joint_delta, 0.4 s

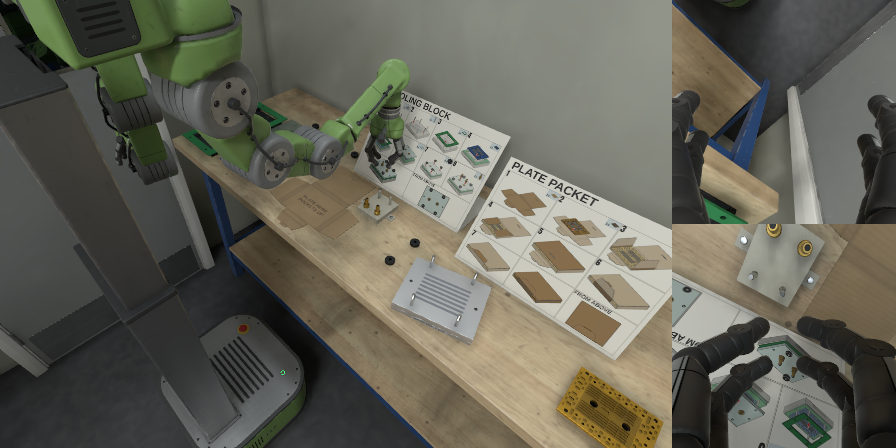R joints -6 26 25 58 126 139 13, 608 -141 148, 0 0 -100, -50 87 0, 20, tips 18 -18 147, 18 18 146, -18 18 146, -18 -18 146. L joints 80 -7 2 118 61 -150 -64, 135 488 65, 0 0 -100, -70 71 0, 126, tips 18 74 147, 18 -74 147, -18 -74 147, -18 74 147. Torso joints 831. Base. Camera -157 -712 832, 49 50 -71, 71 -70 0

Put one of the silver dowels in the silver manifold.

R503506477503518475514501t500500499i500500501m500500501r500500500 L498500507507530464533500 T492 B500500500
